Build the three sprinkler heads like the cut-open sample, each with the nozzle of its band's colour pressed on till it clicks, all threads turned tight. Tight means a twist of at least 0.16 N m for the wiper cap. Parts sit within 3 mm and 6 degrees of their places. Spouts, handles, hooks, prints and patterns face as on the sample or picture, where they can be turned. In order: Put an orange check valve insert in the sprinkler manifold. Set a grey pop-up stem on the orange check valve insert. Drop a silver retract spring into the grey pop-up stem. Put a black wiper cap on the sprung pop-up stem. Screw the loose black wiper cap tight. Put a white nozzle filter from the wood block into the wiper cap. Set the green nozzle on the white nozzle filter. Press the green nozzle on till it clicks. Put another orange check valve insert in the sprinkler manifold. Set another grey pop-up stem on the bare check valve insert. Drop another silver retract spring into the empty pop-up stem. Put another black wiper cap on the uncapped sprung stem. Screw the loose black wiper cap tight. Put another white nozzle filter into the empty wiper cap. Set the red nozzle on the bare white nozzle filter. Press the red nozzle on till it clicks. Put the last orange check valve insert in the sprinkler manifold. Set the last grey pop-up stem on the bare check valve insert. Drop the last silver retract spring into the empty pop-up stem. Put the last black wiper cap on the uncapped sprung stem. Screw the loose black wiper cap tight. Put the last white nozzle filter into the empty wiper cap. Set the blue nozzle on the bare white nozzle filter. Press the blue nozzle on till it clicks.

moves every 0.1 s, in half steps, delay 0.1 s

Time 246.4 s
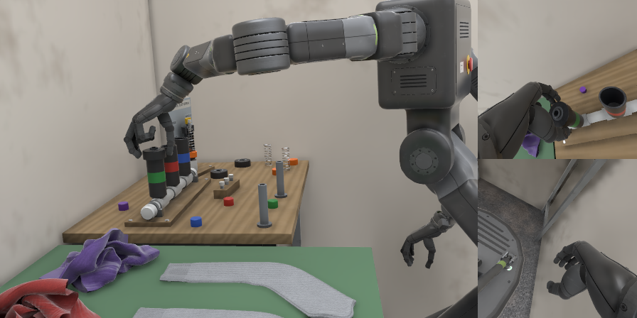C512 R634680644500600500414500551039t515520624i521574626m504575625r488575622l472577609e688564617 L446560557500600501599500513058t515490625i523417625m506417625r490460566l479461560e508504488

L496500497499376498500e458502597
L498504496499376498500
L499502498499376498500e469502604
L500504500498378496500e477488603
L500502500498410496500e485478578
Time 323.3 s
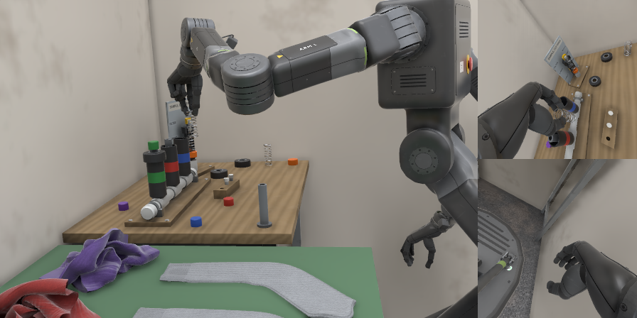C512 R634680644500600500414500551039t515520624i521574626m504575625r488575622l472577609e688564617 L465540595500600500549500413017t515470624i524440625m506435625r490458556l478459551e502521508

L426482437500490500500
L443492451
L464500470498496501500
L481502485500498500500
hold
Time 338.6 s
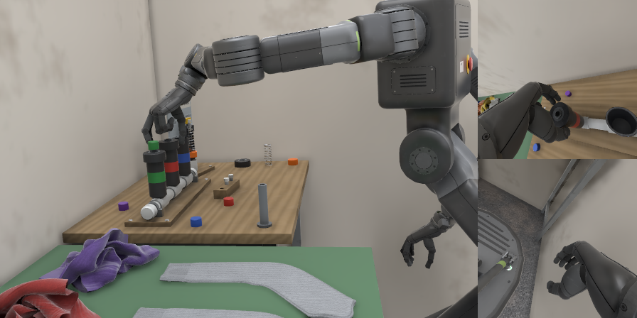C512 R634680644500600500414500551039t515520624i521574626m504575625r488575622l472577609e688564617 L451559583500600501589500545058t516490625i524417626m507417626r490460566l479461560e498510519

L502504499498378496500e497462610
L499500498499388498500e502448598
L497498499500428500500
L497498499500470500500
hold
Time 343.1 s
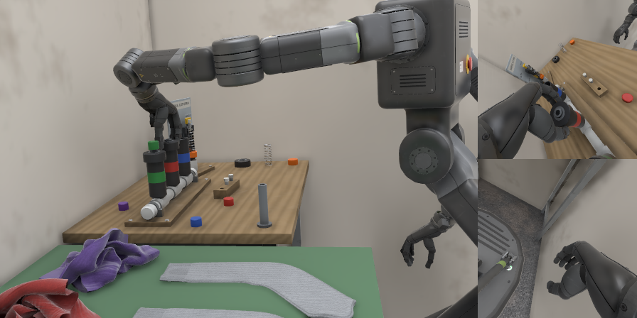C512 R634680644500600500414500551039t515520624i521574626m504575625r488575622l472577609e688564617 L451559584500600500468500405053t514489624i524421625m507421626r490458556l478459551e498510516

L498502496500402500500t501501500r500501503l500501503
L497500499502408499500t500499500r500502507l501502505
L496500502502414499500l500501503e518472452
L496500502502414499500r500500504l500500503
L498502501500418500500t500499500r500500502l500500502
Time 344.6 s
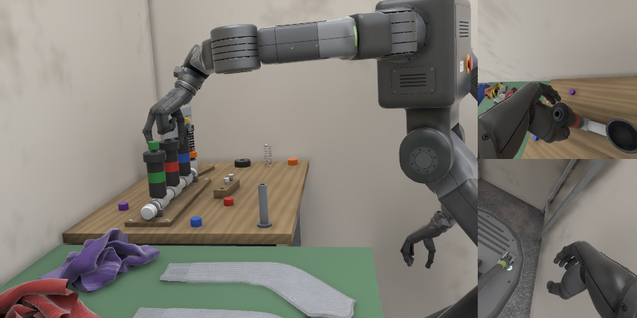C512 R634680644500600500414500551039t515520624i521574626m504575625r488575622l472577609e688564617 L451559583499600501581500559058t515490624i524417625m507416625r490460566l479461560e497504521

L501506497498376496500e502478614
L500498500499400498500e505466595
L500498500499444498500
hold
hold
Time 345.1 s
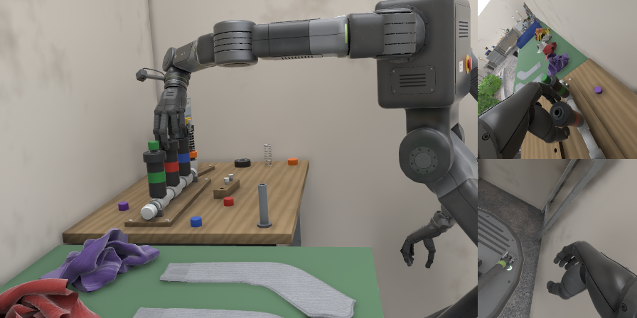C512 R634680644500600500414500551039t515520624i521574626m504575625r488575622l472577609e688564617 L451559583500600500517500599058t515490624i524417625m507416625r490460566l479461560e497501544

hold
L496502502500504500500t500497500i499503500m500503500
L496502502500506500500t500495500i499505500m500505500e500486496
L496502500500510500500i500505500m500505500e499478494
L495500498500518500500t500496500i500505500m500505500e499476485
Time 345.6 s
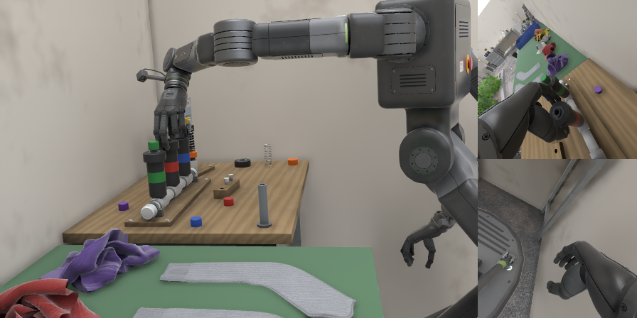C512 R634680644500600500414500551039t515520624i521574626m504575625r488575622l472577609e688564617 L451559583500600500520500598051t515487624i523421626m507420625r490460566l479461560e497501544

L496500500500550500500t500501500i500505500m500505500
L496500500500584500500t500496500i500502500m500502500
L496502500500608500500t501487498i499505499m500505498r500500498l500499498
L497502499500614500500t501478496i499508498m499508497r500500497l501500497
L496502500500612500500t501477496i499509498m499509497l501500497
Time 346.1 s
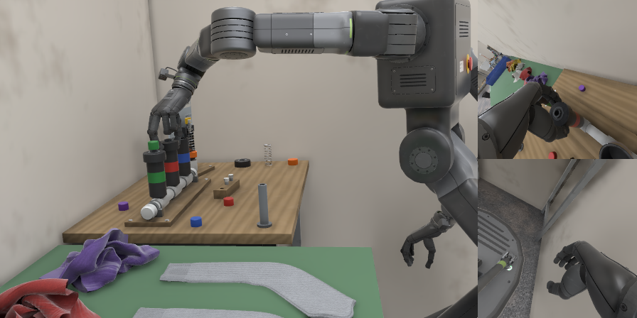C512 R634680644500600500414500551039t515520624i521574626m504575625r488575622l472577609e688564617 L451559583500600500571500571048t515486624i523423625m506423625r490460565l479461559e497496532

L496500500500612500500t501477496i499511499m500511498r500500497l501499497
L496500500502612499500r500500497l501500497e519496399
L496500500502612499500l500500498
L496502500502608499500t500477496i499511498m500511497r500500497l500500498
L496502500502604499500
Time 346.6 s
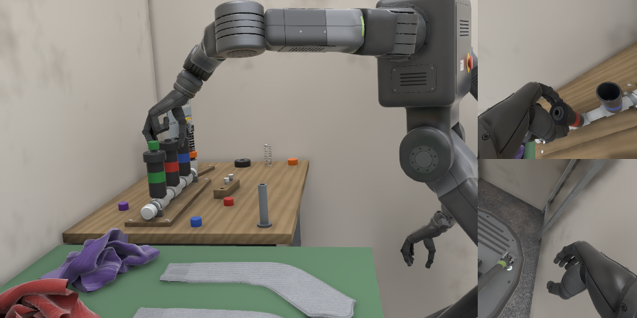C512 R634680644500600500414500551039t515520624i521574626m504575625r488575622l472577609e688563618 L451560584500600499599499484046t516485624i524424626m506423625r490460561l479461554e500495508

L496500500503596501500r500499497l500499498e519502449
L496500500503586501500
L496500500500578500500
L495500498500578500500r499499499l500499499
L496500500500578500500
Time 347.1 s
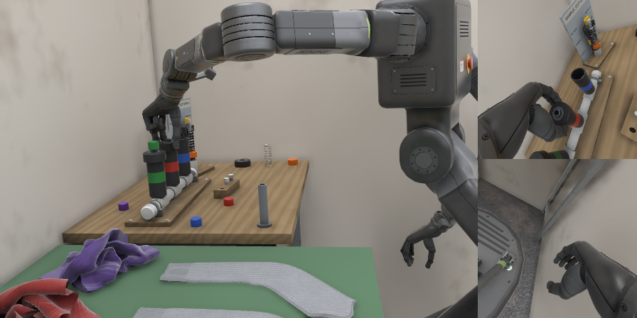C512 R634680644500600500414500551039t515520624i521574626m504575625r488575622l472577609e688564618 L451560584500600499561499421046t515485624i524424625m506423625r491459557l479460552e503497498

L494500501501580502500e494546514
L496500500500588500500r500499499l500499499e488558533
L495500498500596500500
L496502500500606500500
L496502500500608500500
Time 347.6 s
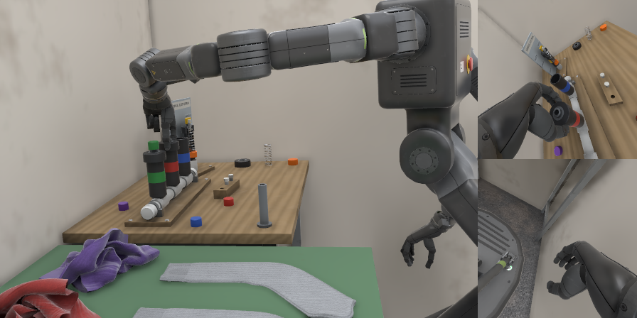C512 R634680644500600500414500551039t515520624i521574626m504575625r488575622l472577609e688564617 L451560584500600500493500400046t516485625i524424625m506424625r490458556l478458551e501507505

L498500501502580499500
L498500501499540498500
Lt498477495
L496500500
L496500500
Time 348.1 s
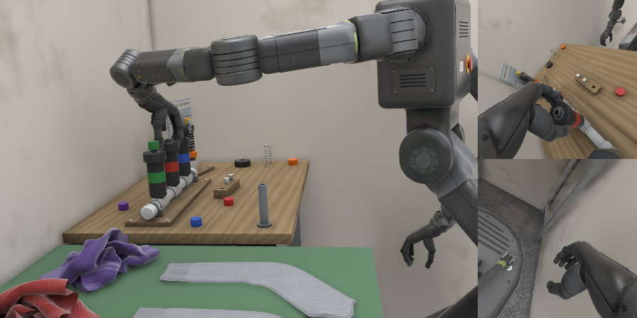C512 R634680644500600500414500551039t515520624i521574626m504575625r488575622l472577609e688564617 L452560584500600500451500413046t516485625i524424625m506424625r490458556l478458551e497509521

hold
Lt499486498i499506499m500506499
L496500500500498500500t500498500i500501500m500501500
L496500500500496500500t500501500i500499500m500499500
L496500500499492498500t500501500i500498500m500498500
L496502500499488498500t499501500i500498500m500498500
L497502499499476498500t499502500i500498500m500497500
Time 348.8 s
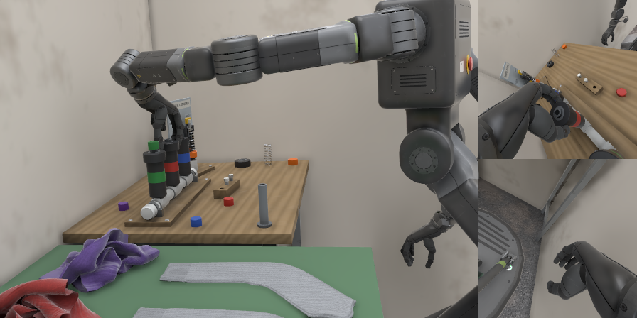C512 R634680644500600500414500551039t515520624i521574626m504575625r488575622l472577609e688564617 L451560584500600501453500412050t516488625i524422626m506422626r490458556l478458551e497509520

L497502499498454501500t499504500i500495500m500495500r500501502l500501502e510492438
L496502497498422501500r500501504l500501503
L496502497500402500500t500501500r500503505l501502506e525474403
L496500497502400499500t500499500r500501506l500501504
L497500499502410499500l500500502
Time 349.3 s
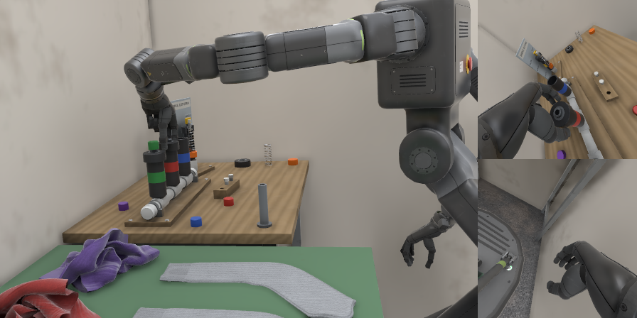C512 R634680644500600500414500551039t515520624i521574626m504575625r488575622l472577609e688564617 L451560584500600499499499400059t515491625i524417626m506417626r490459560l478459554e501507506

L496502502502414499500r500499503l500500502
L496502502502418499500r500500502e508470477
L496500500502420499500r500500502
L497500499500418500500l500500501e499472503
L496500497500410500500
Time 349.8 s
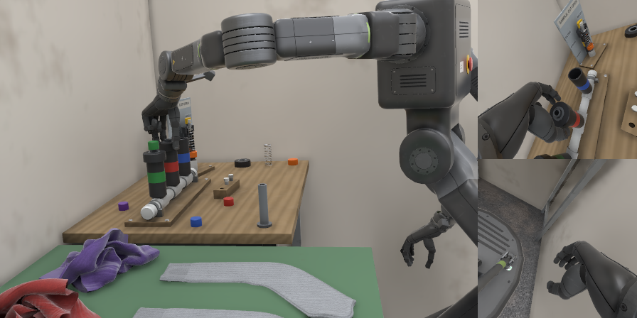C512 R634680644500600500414500551039t515520624i521574626m504575625r488575622l472577609e688564617 L451560584500600500564500423058t515490625i524417626m506417626r490460565l478460558e503501498

L496500500500404500500
L495502498500394500500
L496502500500384500500l501501501e475494577
L496502500500378500500
L495500498499376498500
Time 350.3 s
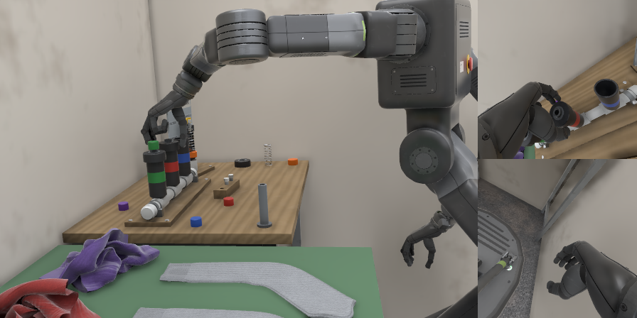C512 R634680644500600500414500551039t515520624i521574626m504575625r488575622l472577609e688564617 L451560583500600500600500495058t515490625i524417626m506417626r490460566l478460559e500499508

L496500497499376498500e485502609
L499502498499376498500
L500502500499376498500e498512612
L502506499498378496500e505500613
L500502500499410498500e508484584
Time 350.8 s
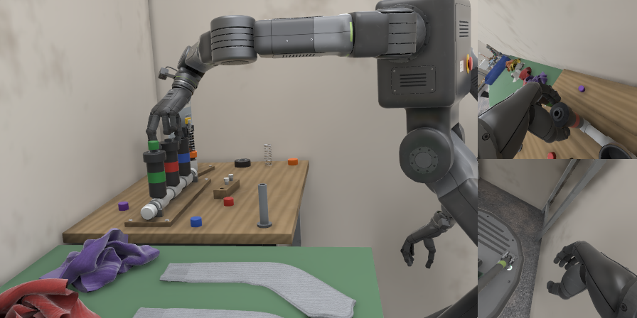C512 R634680644500600500414500551039t515520624i521574626m504575625r488575622l472577609e688564617 L451560583499600501555500584058t515490625i524417626m506417626r490460566l479461559e496500533

L498496501500454500500
hold
hold
L496502497
hold
